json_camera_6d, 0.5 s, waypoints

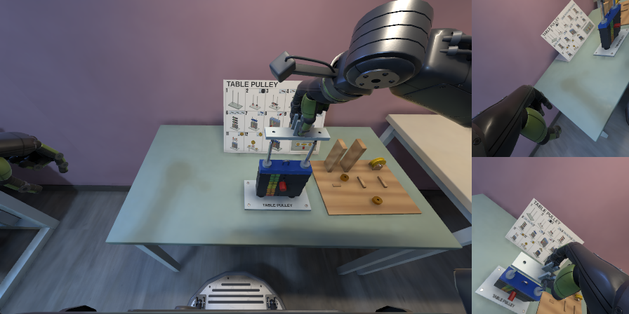R 147 -74 407, 1 63 78, 1 -78 63, 23, tips 15 28 124, 24 66 125, 6 66 125, -10 43 56, -22 42 51. L -395 43 372, 1 66 75, -43 68 -59, 23, tips 15 -20 125, 15 -74 125, 6 -43 74, -10 -40 66, -21 -39 60. Base. Head 0 49. Camera 584, 0 -66 -75
{"right": {"position": [0.147, -0.074, 0.407], "rotation": [-1.000, -0.004, 0.017, 0.014, -0.775, 0.631], "gripper": 0.023, "thumb": [0.015, 0.028, 0.124], "index": [0.024, 0.066, 0.125], "middle": [0.006, 0.066, 0.125], "ring": [-0.010, 0.043, 0.056], "little": [-0.022, 0.042, 0.051]}, "left": {"position": [-0.395, 0.043, 0.372], "rotation": [0.904, 0.315, -0.289, -0.427, 0.683, -0.593], "gripper": 0.023, "thumb": [0.015, -0.020, 0.125], "index": [0.015, -0.074, 0.125], "middle": [0.006, -0.043, 0.074], "ring": [-0.010, -0.040, 0.066], "little": [-0.021, -0.039, 0.060]}, "base": [0.000, 0.000, 0.000], "head": [0.001, 0.848]}

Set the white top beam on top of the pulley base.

{"right": {"position": [0.148, -0.069, 0.411], "rotation": [-1.000, -0.005, 0.016, 0.014, -0.775, 0.632], "gripper": 0.008, "thumb": [0.017, 0.045, 0.118], "index": [0.023, 0.056, 0.122], "middle": [0.006, 0.057, 0.122], "ring": [-0.010, 0.043, 0.056], "little": [-0.022, 0.042, 0.051]}, "left": {"position": [-0.395, 0.043, 0.371], "rotation": [0.904, 0.315, -0.289, -0.427, 0.683, -0.592], "gripper": 0.023, "thumb": [0.015, -0.020, 0.125], "index": [0.015, -0.074, 0.125], "middle": [0.006, -0.043, 0.074], "ring": [-0.010, -0.040, 0.065], "little": [-0.021, -0.039, 0.060]}, "base": [0.000, 0.000, 0.000], "head": [0.002, 0.848]}
